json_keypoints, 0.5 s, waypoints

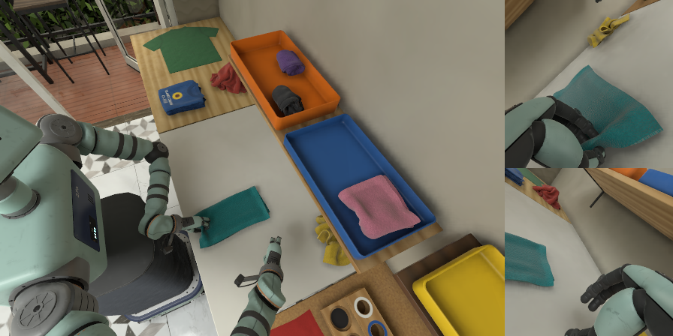R 529 -241 903, 12 24 -96, 69 68 26, 33, tips 12 16 104, 18 62 105, 3 62 105. L 337 -51 794, 18 -7 -98, -98 -6 -18, 9, tips 14 -32 102, 18 -53 104, 3 -55 103. Base. Camera 405 -358 1696, 21 46 -86, 92 -39 1
{"right": {"points": [514.8, -270.0, 1018.5, 510.9, -258.8, 896.1, 547.5, -222.7, 909.8], "thumb": [12.4, 16.3, 104.4], "index": [17.8, 62.0, 105.4], "middle": [2.9, 62.2, 105.3]}, "left": {"points": [315.5, -42.2, 911.6, 322.7, -52.0, 791.3, 351.4, -50.3, 796.4], "thumb": [14.3, -32.0, 101.6], "index": [17.6, -52.8, 103.8], "middle": [3.3, -54.9, 103.2]}, "base": [0.0, 0.0, 0.000]}

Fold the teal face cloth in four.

{"right": {"points": [515.0, -270.2, 1018.4, 511.1, -258.9, 896.1, 547.6, -222.9, 909.8], "thumb": [12.6, 16.0, 104.4], "index": [17.7, 61.6, 105.4], "middle": [3.0, 61.8, 105.3]}, "left": {"points": [313.3, -42.5, 909.4, 332.7, -51.8, 790.9, 352.1, -50.6, 795.7], "thumb": [14.4, -44.8, 97.2], "index": [17.2, -42.0, 100.8], "middle": [3.3, -48.0, 102.4]}}
